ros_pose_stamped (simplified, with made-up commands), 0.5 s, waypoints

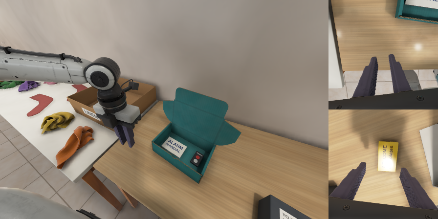R 367 -551 112, 0 1 -100, -54 -84 -1, 74. L 337 249 162, 0 0 -100, 0 -100 0, 25. Base. Camera 151 31 510, 74 28 -61, 36 -93 0
right_pose: {position: {x: 0.3675, y: -0.5513, z: 0.1123}, orientation: {x: -0.960, y: 0.281, z: 0.002, w: 0.007}}
right_gripper: {position: 0.0735}
left_pose: {position: {x: 0.3369, y: 0.2493, z: 0.1619}, orientation: {x: -1.000, y: 0.000, z: -0.002, w: 0.000}}
left_gripper: {position: 0.0245}
base: {forward: 0.0000, left: 0.0000, turn_left: 0.000}

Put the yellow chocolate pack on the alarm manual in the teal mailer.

right_pose: {position: {x: 0.3670, y: -0.5669, z: 0.0761}, orientation: {x: -0.971, y: 0.240, z: 0.001, w: -0.003}}
left_pose: {position: {x: 0.3370, y: 0.2493, z: 0.1619}, orientation: {x: -1.000, y: 0.000, z: -0.001, w: 0.001}}
base: {forward: 0.0001, left: 0.0000, turn_left: 0.001}
